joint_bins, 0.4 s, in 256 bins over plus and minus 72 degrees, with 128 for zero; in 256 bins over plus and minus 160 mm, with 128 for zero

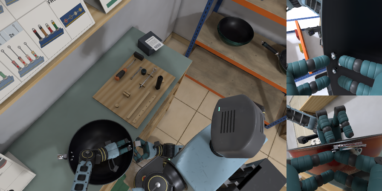R joints -26 -5 -42 88 136 -38 -58, 272 190 62, 50 81 31, 87 -47 -16, 0, tips 19 -8 109, 19 8 109, -19 6 111, -19 -7 112. L joints 80 85 -118 116 -27 56 55, 293 180 82, -17 -91 -39, 23 35 -91, 12, tips 19 14 109, 19 -14 109, -19 -14 109, -19 14 109. Torso joints 726. Base. Camera 105 348 1090, 32 -34 -88, -60 -80 9

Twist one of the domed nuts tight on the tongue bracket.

128 128 128 128 128 128 128 0 128 128 128 128 128 128 128 128 128 128 128 128 132 120 129 124 114 138 223 28 128 128 128 128 128 128 128 128 128 128 128 128 128 128 128 128
